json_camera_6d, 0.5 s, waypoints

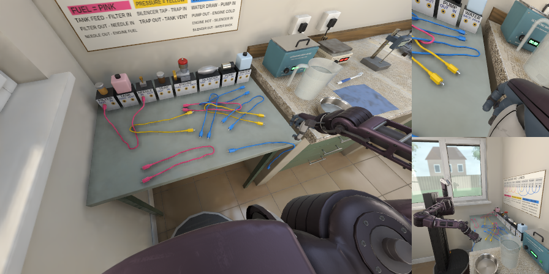R 336 -23 584, -24 55 80, 13 -80 59, 29, tips 13 10 93, 13 67 92, 6 37 62, -8 34 55, -18 33 50. Base. Head -18 56. Camera 529, 0 -56 -83
{"arm": {"position": [0.336, -0.023, 0.584], "rotation": [-0.962, -0.245, -0.122, 0.129, -0.799, 0.587], "gripper": 0.029, "thumb": [0.013, 0.010, 0.093], "index": [0.013, 0.067, 0.092], "middle": [0.006, 0.037, 0.062], "ring": [-0.008, 0.034, 0.055], "little": [-0.018, 0.033, 0.050]}, "base": [0.000, 0.000, 0.000], "head": [-0.311, 0.981]}

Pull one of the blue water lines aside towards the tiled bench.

{"arm": {"position": [0.335, 0.001, 0.588], "rotation": [-0.968, -0.069, -0.243, -0.081, -0.828, 0.554], "gripper": 0.007, "thumb": [0.015, 0.025, 0.090], "index": [0.015, 0.052, 0.092], "middle": [0.006, 0.037, 0.063], "ring": [-0.008, 0.033, 0.056], "little": [-0.017, 0.033, 0.050]}, "base": [0.000, 0.000, 0.000], "head": [-0.311, 0.981]}
